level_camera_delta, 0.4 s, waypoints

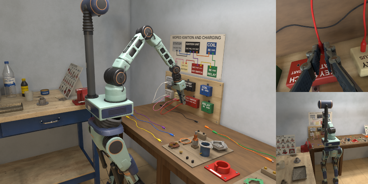R 354 491 1611, 30 94 17, -51 1 86, 11. Base. Camera 599, 0 25 97, 100 0 0

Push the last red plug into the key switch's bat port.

R516502509500500500489 B500500500
